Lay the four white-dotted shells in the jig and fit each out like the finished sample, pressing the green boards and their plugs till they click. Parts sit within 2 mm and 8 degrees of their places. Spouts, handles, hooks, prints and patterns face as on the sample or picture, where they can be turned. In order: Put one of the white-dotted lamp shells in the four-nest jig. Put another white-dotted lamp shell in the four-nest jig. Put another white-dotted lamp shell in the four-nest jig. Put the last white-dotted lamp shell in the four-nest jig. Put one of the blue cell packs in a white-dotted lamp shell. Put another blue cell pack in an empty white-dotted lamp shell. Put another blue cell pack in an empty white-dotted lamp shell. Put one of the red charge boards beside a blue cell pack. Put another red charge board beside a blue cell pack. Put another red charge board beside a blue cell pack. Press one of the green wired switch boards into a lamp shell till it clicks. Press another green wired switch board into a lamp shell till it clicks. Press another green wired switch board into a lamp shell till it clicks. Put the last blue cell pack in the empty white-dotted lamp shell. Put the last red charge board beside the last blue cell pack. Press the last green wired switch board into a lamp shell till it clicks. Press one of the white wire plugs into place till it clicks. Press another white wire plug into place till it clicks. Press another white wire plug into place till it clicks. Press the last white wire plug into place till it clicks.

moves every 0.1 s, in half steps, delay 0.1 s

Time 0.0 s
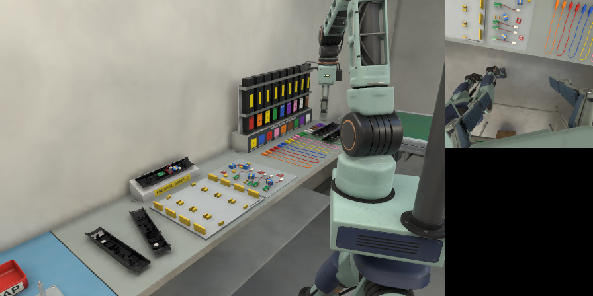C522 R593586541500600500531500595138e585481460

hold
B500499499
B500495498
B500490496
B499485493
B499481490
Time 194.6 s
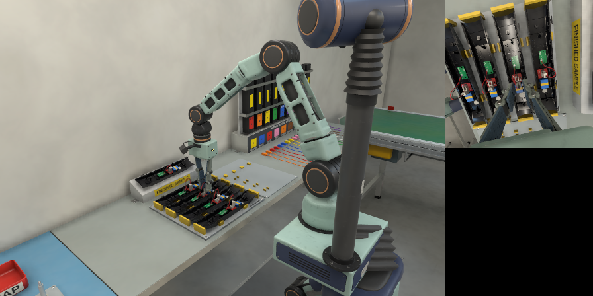C522 R480648526500600500422500562022e541527488

hold
hold
R500500500500500500478
hold
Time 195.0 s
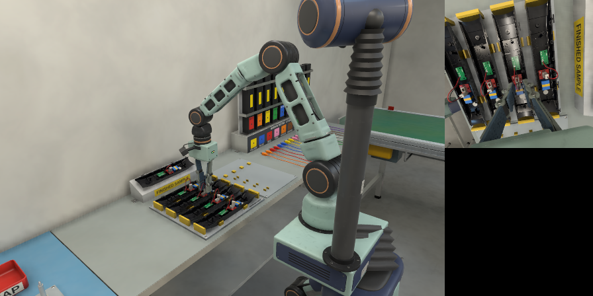C522 R480649526500600500422500562021e541527488

hold
hold
hold
hold
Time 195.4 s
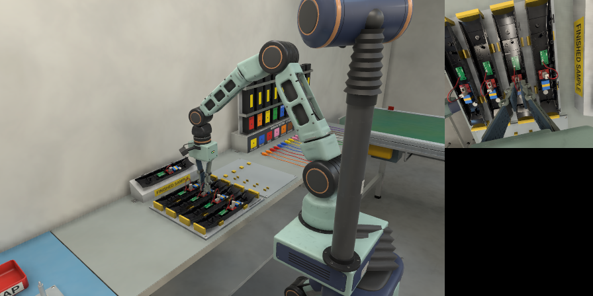C522 R480649526500600500422500562010e541527488

hold
hold
R500488500500502500500
R500478500500506500500
R497482496500520500500
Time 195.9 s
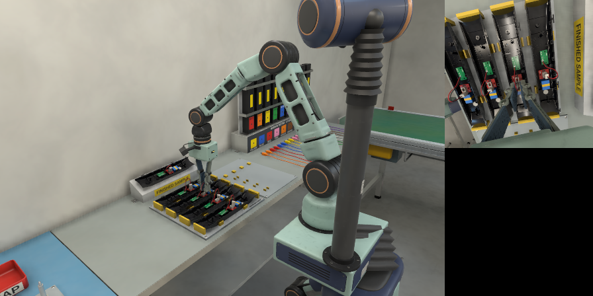C522 R480647526500600500422500563010e542526487

R497492494500532500500
R497498494500538500500
R497500494500538500500
R497502494500538500500
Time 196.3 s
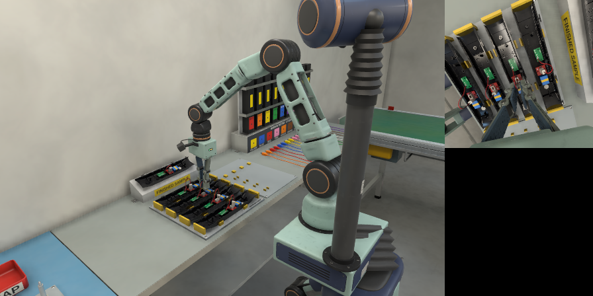C522 R479645525500600500439500579010e541526485

R495502493500538500500
R497502494500536500500
R497502494500536500500
R499500497500554500500
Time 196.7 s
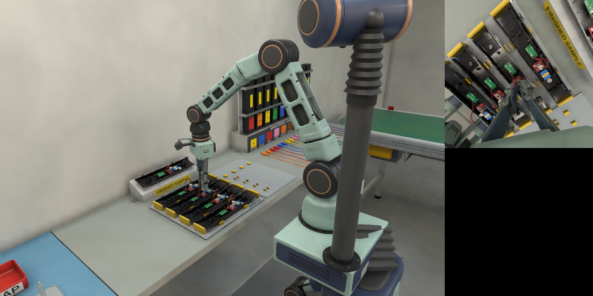C522 R479646523500600500464500593010e540526484

R500500500500576500500
R500500500500594500500
R498500499500602500500
R500500500500594500500
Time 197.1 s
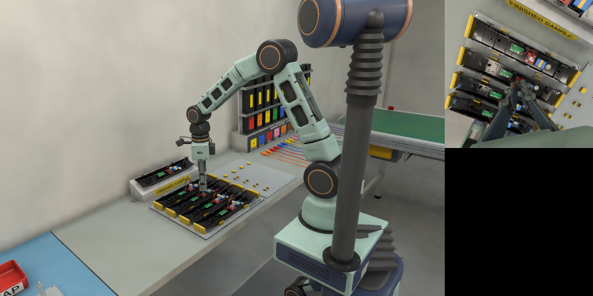C522 R479646523500600500522500597010e537525480

R500500500500576500500
R500500500500548500500
R500500500500526500500
hold
